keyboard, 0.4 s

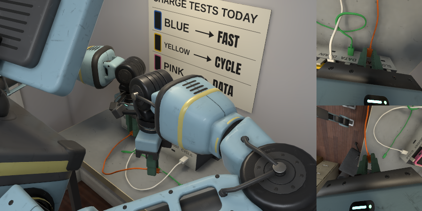R -11 505 545, 0 100 0, 23 0 97, 11. L -78 587 803, 0 100 0, -73 0 68, 15. Base. Camera 1476, 0 52 85, 100 0 0

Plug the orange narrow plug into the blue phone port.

R> x11 L> d4 w3 x15
